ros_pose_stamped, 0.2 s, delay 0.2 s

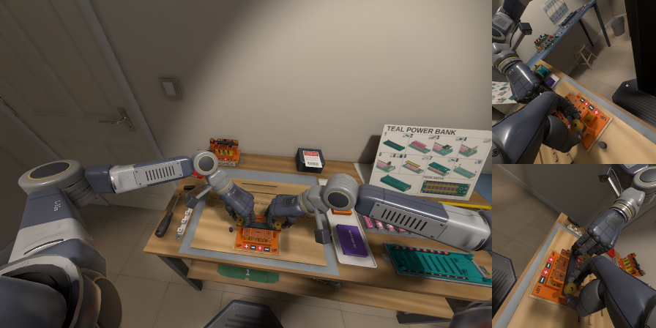R 378 -63 947, 1 -1 -100, 19 98 -1, 17, tips 14 30 124, 24 63 125, 6 63 125, -10 43 57, -22 41 51. L 377 64 946, 0 0 -100, 33 94 0, 18, tips 14 -30 124, 23 -63 125, 6 -63 125, -10 -40 66, -21 -39 59. Base. Camera 116 10 1462, 72 9 -69, 13 -99 0
right_pose: {position: {x: 0.3780, y: -0.0633, z: 0.9469}, orientation: {x: 0.095, y: 0.995, z: -0.003, w: 0.003}}
right_gripper: {position: 0.0174}
right_thumb: {thumb_x: 0.0145, thumb_y: 0.0304, thumb_z: 0.1239}
right_index: {index_x: 0.0242, index_y: 0.0632, index_z: 0.1253}
right_middle: {middle_x: 0.0061, middle_y: 0.0625, middle_z: 0.1252}
right_ring: {ring_x: -0.0100, ring_y: 0.0430, ring_z: 0.0567}
right_little: {little_x: -0.0217, little_y: 0.0413, little_z: 0.0512}
left_pose: {position: {x: 0.3769, y: 0.0641, z: 0.9459}, orientation: {x: 0.167, y: 0.986, z: 0.000, w: 0.001}}
left_gripper: {position: 0.0181}
left_thumb: {thumb_x: 0.0144, thumb_y: -0.0297, thumb_z: 0.1242}
left_index: {index_x: 0.0234, index_y: -0.0625, index_z: 0.1249}
left_middle: {middle_x: 0.0061, middle_y: -0.0630, middle_z: 0.1254}
left_ring: {ring_x: -0.0096, ring_y: -0.0399, ring_z: 0.0658}
left_little: {little_x: -0.0209, little_y: -0.0391, little_z: 0.0592}
base: {forward: 0.0000, left: 0.0000, turn_left: 0.000}

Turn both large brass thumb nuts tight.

right_pose: {position: {x: 0.3773, y: -0.0624, z: 0.9463}, orientation: {x: 0.354, y: 0.935, z: -0.001, w: -0.001}}
right_gripper: {position: 0.0026}
right_thumb: {thumb_x: 0.0166, thumb_y: 0.0362, thumb_z: 0.1229}
right_index: {index_x: 0.0228, index_y: 0.0592, index_z: 0.1241}
right_middle: {middle_x: 0.0060, middle_y: 0.0614, middle_z: 0.1251}
right_ring: {ring_x: -0.0100, ring_y: 0.0420, ring_z: 0.0582}
right_little: {little_x: -0.0217, little_y: 0.0413, little_z: 0.0527}
left_pose: {position: {x: 0.3763, y: 0.0643, z: 0.9461}, orientation: {x: 0.504, y: 0.864, z: 0.002, w: 0.002}}
left_gripper: {position: 0.0030}
left_thumb: {thumb_x: 0.0155, thumb_y: -0.0358, thumb_z: 0.1225}
left_index: {index_x: 0.0234, index_y: -0.0613, index_z: 0.1248}
left_middle: {middle_x: 0.0064, middle_y: -0.0593, middle_z: 0.1238}
left_ring: {ring_x: -0.0096, ring_y: -0.0404, ring_z: 0.0633}
left_little: {little_x: -0.0210, little_y: -0.0391, little_z: 0.0572}
base: {forward: -0.0001, left: 0.0000, turn_left: 0.000}
